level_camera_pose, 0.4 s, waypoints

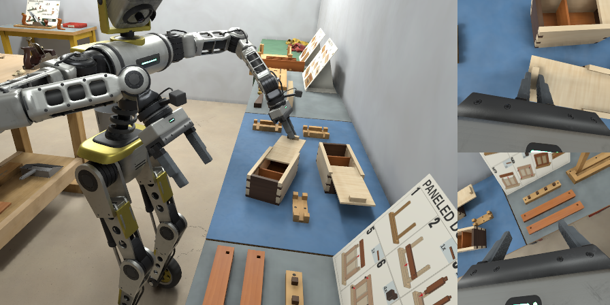R -57 355 608, 59 77 -26, -40 0 -92, 96. L 260 521 1171, 49 85 -22, -41 0 -91, 13. Base. Camera 611, 2 46 89, 100 -4 0
R486589402559577474460500408096 L565630543549585478459500409013 B500500500

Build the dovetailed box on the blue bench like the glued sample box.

L559630529549585478459500409024
